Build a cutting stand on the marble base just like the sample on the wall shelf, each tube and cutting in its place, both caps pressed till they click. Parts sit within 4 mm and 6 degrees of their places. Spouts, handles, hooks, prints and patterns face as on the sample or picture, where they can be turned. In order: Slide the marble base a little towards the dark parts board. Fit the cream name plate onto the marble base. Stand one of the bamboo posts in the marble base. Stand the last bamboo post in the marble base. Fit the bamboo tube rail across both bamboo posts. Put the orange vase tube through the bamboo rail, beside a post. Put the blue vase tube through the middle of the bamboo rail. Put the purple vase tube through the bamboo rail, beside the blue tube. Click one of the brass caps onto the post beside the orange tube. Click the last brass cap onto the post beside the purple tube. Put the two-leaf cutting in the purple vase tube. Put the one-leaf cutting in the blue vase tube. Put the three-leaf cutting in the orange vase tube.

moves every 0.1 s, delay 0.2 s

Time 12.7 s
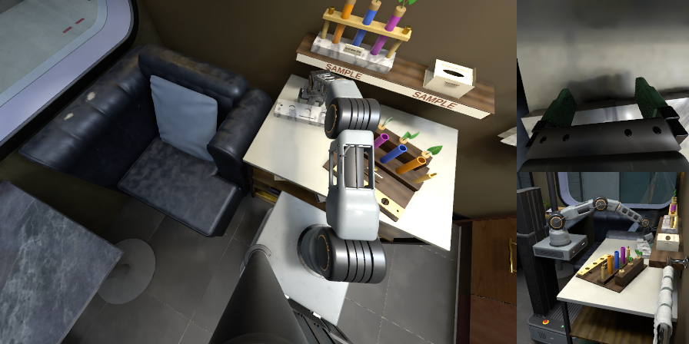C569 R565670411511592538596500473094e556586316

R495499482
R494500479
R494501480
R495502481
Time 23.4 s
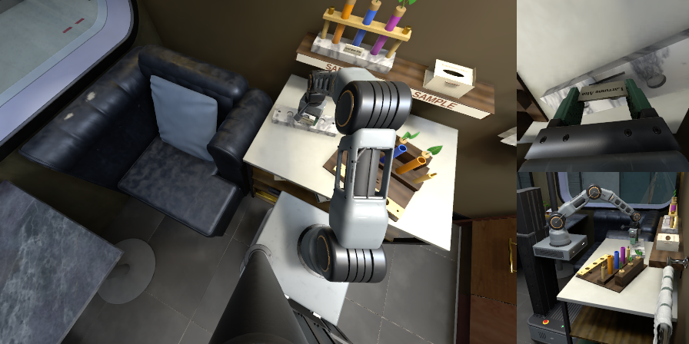C569 R556662377505600498411505546067e553566307

R500502501500489500500
hold
hold
R500500500
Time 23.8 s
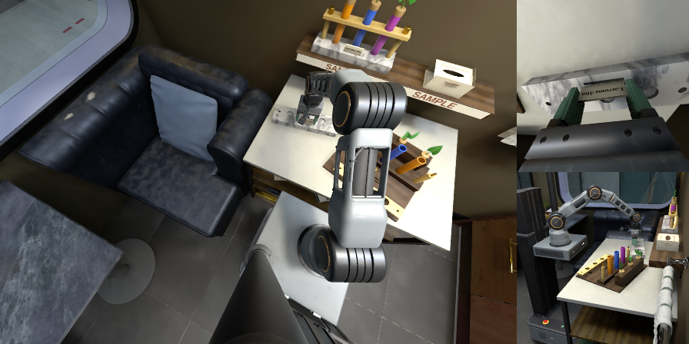C569 R556664377505600498404505527067e553567307

hold
R500503500
R499505500
R499504500
R499502500
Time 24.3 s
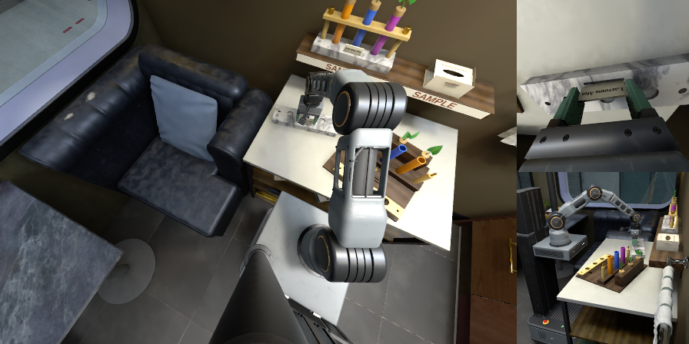C569 R556664377505600498404505527067e553567308

R499502500501500502500
R500503500502500504500
R501504500501500504500
R501505500
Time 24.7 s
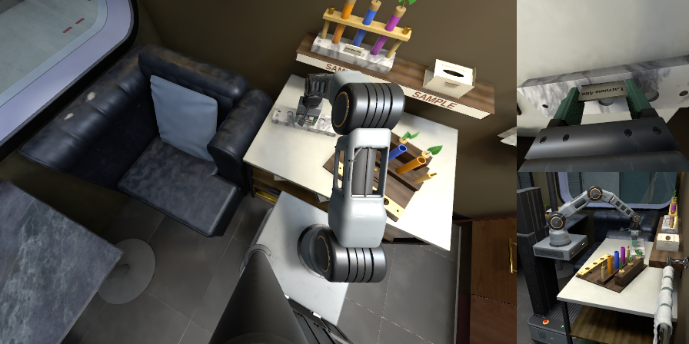C569 R555666378503600500404503528067e553567308

hold
hold
R500501500500500500511
hold
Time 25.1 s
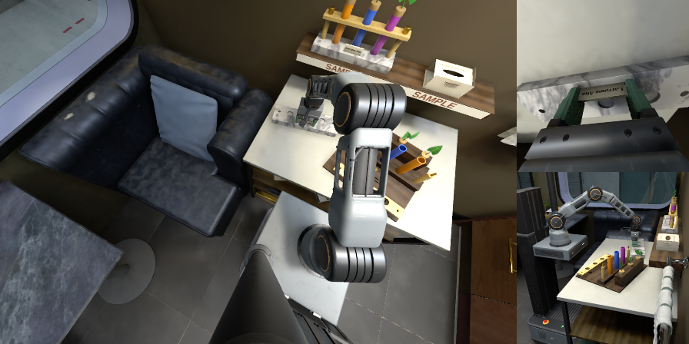C569 R556667378500600500404500527067e554568308

hold
hold
hold
hold
hold
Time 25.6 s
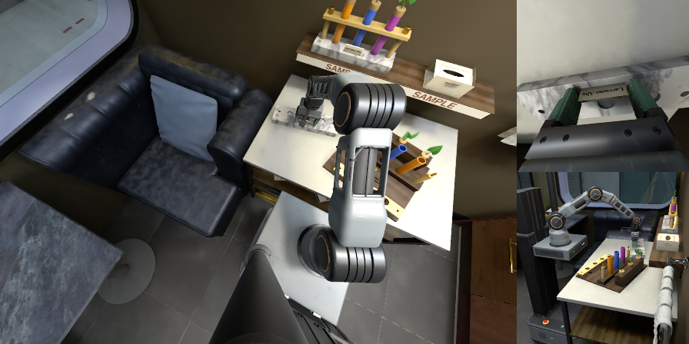C569 R556667378500600500404500527078e554568308

hold
R500486499500502500466
R502473498500505500500
R510468493500510500500
R519471487500515500500
R530474480500517500500
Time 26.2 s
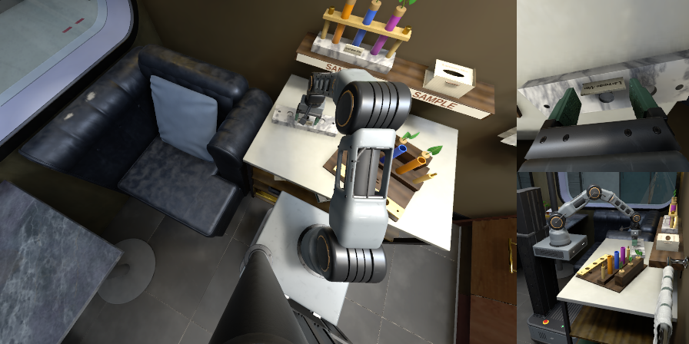C569 R556660377500600500405500532078e555563305

R537477474500517500500
R542482470500515500500
R542486469500512500500
R543488469499512500500
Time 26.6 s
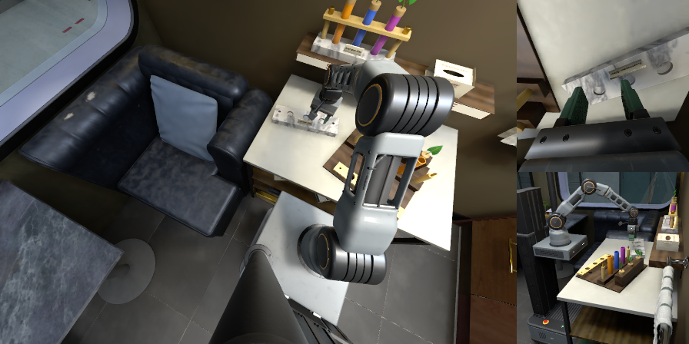C569 R570649368500600500416500554045e561553295

R544489469499513500500
R544490470500514500500
R544490470500514500500
R544489469499515500500
